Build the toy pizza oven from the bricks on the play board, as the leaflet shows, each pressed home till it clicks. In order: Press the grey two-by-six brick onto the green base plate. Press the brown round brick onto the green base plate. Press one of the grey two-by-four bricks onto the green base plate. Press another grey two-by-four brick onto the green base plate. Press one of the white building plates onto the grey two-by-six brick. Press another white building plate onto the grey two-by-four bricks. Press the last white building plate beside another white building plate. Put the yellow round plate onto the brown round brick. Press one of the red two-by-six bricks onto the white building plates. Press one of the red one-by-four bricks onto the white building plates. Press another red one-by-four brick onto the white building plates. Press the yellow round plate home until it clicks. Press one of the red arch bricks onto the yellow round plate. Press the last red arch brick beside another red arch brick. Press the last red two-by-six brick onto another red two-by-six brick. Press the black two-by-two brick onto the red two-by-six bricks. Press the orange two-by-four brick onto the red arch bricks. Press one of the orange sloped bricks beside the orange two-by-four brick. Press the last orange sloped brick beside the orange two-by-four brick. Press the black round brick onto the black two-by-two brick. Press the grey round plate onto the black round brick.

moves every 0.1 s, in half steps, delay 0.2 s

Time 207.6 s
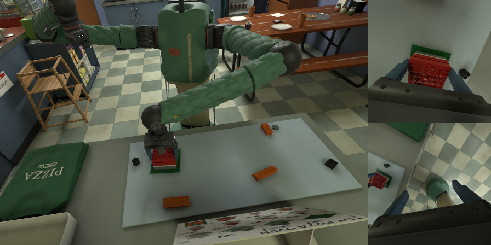C542 R390587455500600500428500569110e308574541 L468662378500600500400500501094e586581420

hold
L500500502
L502502502
hold
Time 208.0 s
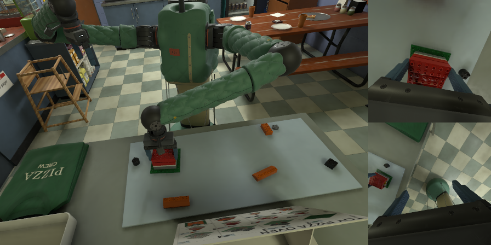C542 R390586455500600500428500569110e308574541 L468663378500600500400500501094e585581420

hold
L504512503
L504524503
L504532503
L502538502502500500500
L502536502
L504530503
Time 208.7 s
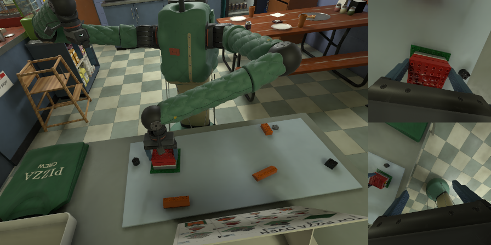C542 R390586456500600500428500569110e308574541 L468663378500600499400500501094e585582420

L504516503e489512496
L504500503e492502499
L504498503e492500499
Le489508496
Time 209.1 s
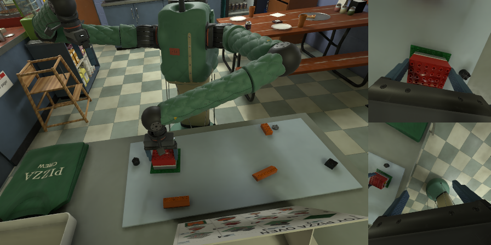C542 R390587456500600500428500569110e308574541 L468663378500600500400500501094e585582420

hold
hold
hold
L502498502502500500511
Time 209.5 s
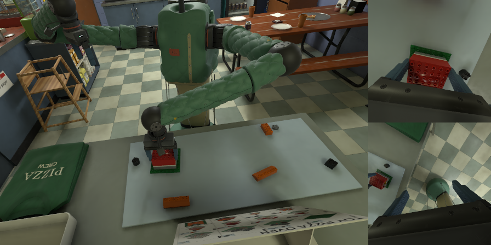C542 R390587455500600500428500569110e308574541 L468663378500600500400500501094e585582420

hold
hold
hold
hold
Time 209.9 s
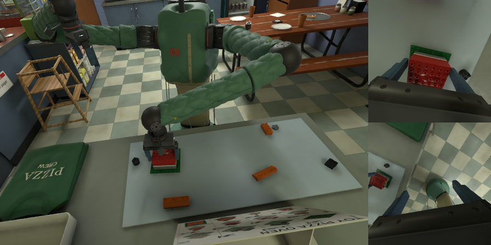C542 R390586455500600500428500569110e308574541 L468664378500600500400500501105e585582420

hold
L504476503500498500500
L506452503500496500500
L516426501498492500500e507470507
L535420500498488500500e520466512
